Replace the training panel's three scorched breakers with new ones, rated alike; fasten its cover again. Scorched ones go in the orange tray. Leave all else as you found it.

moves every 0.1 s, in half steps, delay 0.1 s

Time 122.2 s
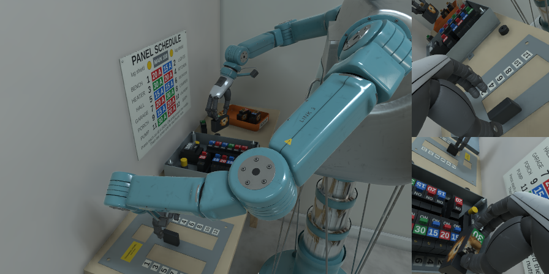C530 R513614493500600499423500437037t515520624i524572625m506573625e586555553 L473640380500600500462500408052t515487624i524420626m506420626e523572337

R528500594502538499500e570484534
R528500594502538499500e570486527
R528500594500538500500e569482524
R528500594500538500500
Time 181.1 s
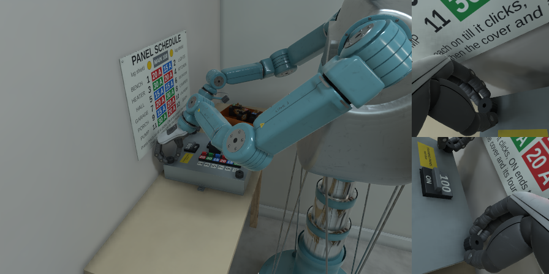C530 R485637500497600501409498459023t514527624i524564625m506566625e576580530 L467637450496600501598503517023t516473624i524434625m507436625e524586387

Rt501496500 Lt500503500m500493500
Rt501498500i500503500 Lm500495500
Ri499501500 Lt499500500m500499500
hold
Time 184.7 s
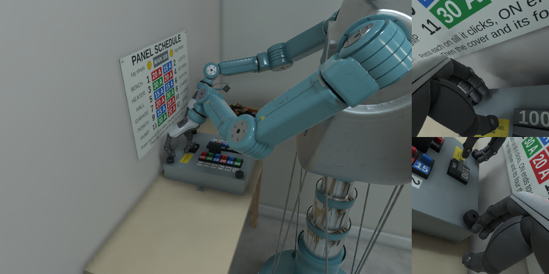C530 R490636511497600502432499427031t515524624i523569625m507570625e575576534 L476636457496600501595503532031t515476624i524430625m507431625e528588396

R532500471i501501500 L515502460m500499500e498512456
R527502469 L507500461
R512502464 L493500464
R494502462 L477500468
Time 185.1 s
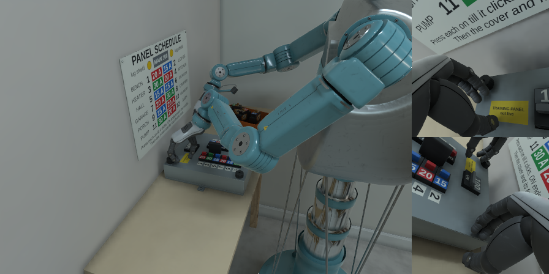C530 R495636504497600502432499427030t515524624i524569625m506568624e580578536 L478636449496600501595503532031t515476624i524430625m507431625e528590387

R476500464m500503501 L464502479
R464500477 L457500494i500498501
R460500502m500504502 L463498520
R458500526m499505502 L475500541i500496501
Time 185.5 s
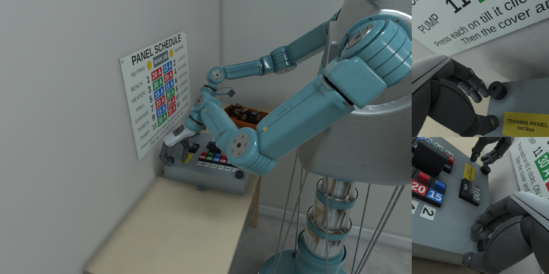C530 R490636499497600501432499426031t515524624i524569625m507570625e574577531 L470636447496600501594503533031t515476624i523431625m507430625e525588387

R459500539 L483500553
R467500542 L490500555i501501500
R486500543m500498499 L508500546m500501500
R509500541i498496499m501497499 L528500535i500501500
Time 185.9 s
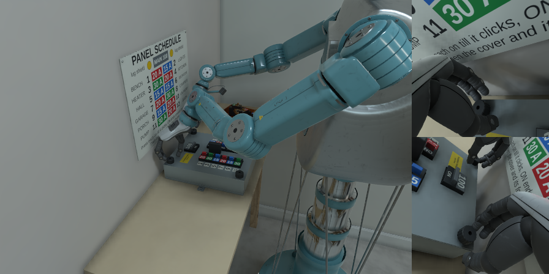C530 R483636506497600501432499426034t515524624i525574626m506572626e568574527 L468636456496600501594503533034t515476624i524429626m507427626e525584398

R530502534i498495499 L541500519m500504499
R542502521i499493499e540504539 L548500502i500501500m500506499e510514486
R543500501i500494499 L539502479m499507499
R538500482i501498500 L525502465
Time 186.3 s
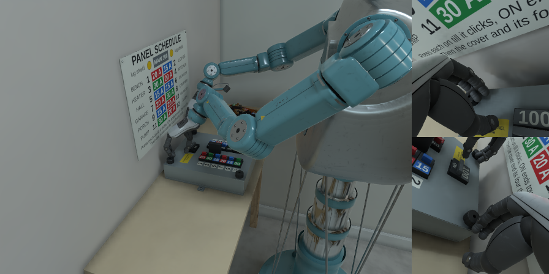C530 R490636511497600502432499427030t515524624i523568625m507570625e575575534 L476636457496600501595503532031t515476624i524430626m507431625e527587395

R532502471i501501500 L515502460m499500500
R525500469i501502500 L509500460m500498500
R512502464m500501500 L493500464
R496502461 L476500469
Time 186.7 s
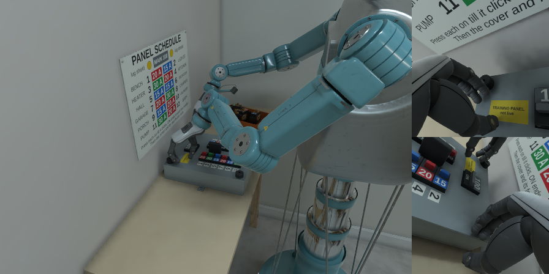C530 R495636504497600502432499427030t515524624i524569625m507568625e580577536 L478636449496600501595503532031t515476624i524430626m506431625e528590387

R478502463m500503500 L463502480
R464502477m500503501 L457500494
R460500502 L465500520i500494501
R461500521 L473500538
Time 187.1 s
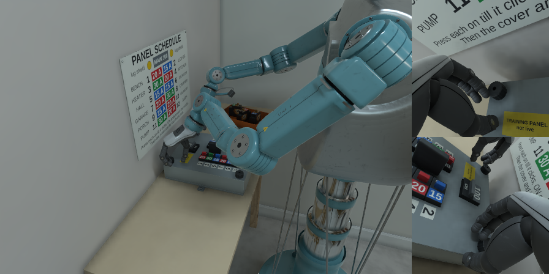C530 R490636499497600501432499426031t515524624i524570625m507570625e574577531 L471636447497600501594503533030t515476624i523431625m506430625e526588387

R468504518m499501500 L478504532i501496500
R477506502m499499500 L481506513
Rm499499500 L489504498i501501500
Rm500499500 Li500502500
